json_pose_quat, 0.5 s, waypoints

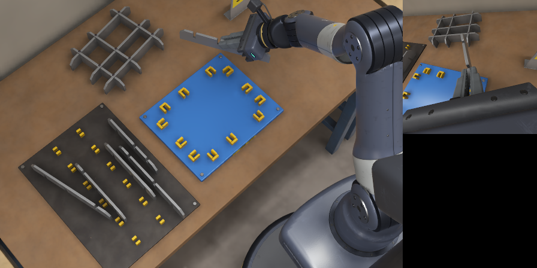R 605 25 970, 62 49 -61, 62 -78 0, 6. Base. Camera -59 516 2209, 35 -22 -91, -54 -84 -1
{"arm": {"position": [0.605, 0.025, 0.970], "rotation": [0.146, -0.848, -0.294, -0.415], "gripper": 0.006}, "base": [0.000, 0.000, 0.000]}

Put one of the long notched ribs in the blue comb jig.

{"arm": {"position": [0.579, 0.104, 0.970], "rotation": [0.282, -0.693, -0.569, -0.341], "gripper": 0.000}}
